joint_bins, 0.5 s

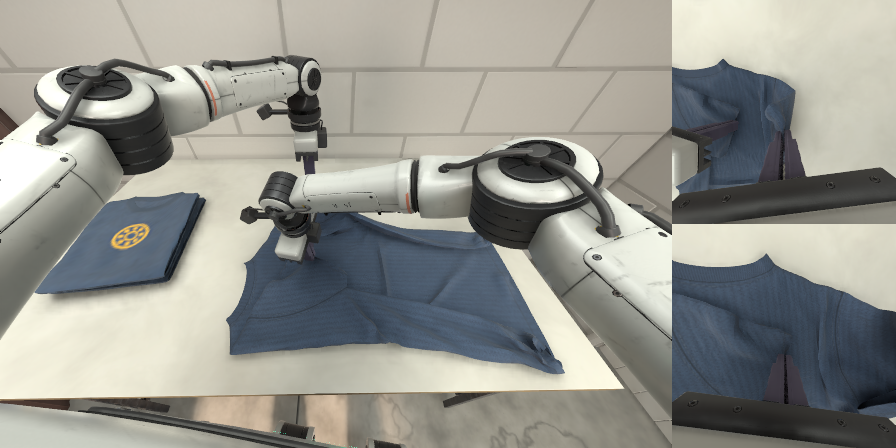R joints 94 -15 -111 66 -94 71 -1, 486 129 30, 26 -2 -96, 96 -8 27, 2. L joints 101 9 -111 41 112 -86 -49, 626 145 138, 0 0 -100, 98 21 0, 4. Torso joints 335. Base. Head 8 46. Camera 150 11 505, 69 10 -72, 14 -99 0

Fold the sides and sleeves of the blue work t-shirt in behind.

129 129 123 130 121 127 142 11 128 128 128 128 128 128 128 0 128 128 128 128 128 128
